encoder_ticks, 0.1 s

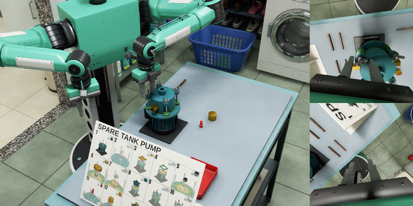R joints 131 56 -122 112 -69 86 58, 518 -313 260, -1 -1 -100, -16 -99 1, 32. L joints 105 14 -95 100 104 -86 92, 507 -40 219, 0 0 -100, -12 99 0, 38. Torso joints 630. Base. Camera 1564 -676 1123, -67 42 -61, 56 83 -4
3533,2690,660,3321,1261,3026,2704,32,3246,2207,963,3187,3231,1071,3095,38,630,0,0,2048

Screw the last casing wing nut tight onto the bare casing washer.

3533,2690,659,3321,1260,3026,2704,32,3263,2205,943,3188,3247,1088,3402,38,630,0,0,2048
